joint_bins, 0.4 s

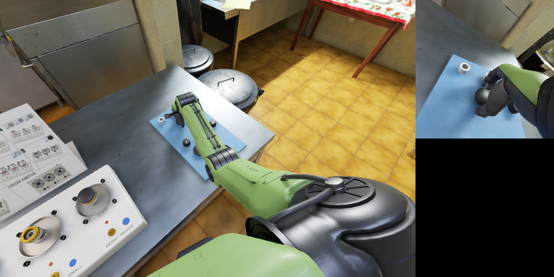R joints 37 0 59 -60 0, 687 -159 25, -1 0 -100, 100 -1 -1, 52, tips 15 13 124, 24 80 125, 6 80 125, -10 40 67. Torso joints 807. Base. Head -26 54. Camera 115 -32 672, 52 -25 -81, -44 -90 0

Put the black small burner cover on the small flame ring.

128 128 128 128 128 61 128 131 128 128 125 128 128 126 128 128 128 128 128 128 128 128 128 128
